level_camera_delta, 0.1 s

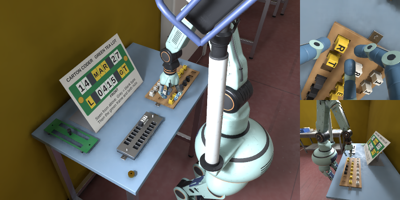R 90 983 1015, 0 100 -1, -86 0 51, 31, tips 0 -40 147, 13 8 146, -14 8 147. Base. Camera 1049, 0 71 71, 100 0 0

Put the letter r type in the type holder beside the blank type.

R504518505501500499500t500500500i500500500m499500500 B500500500
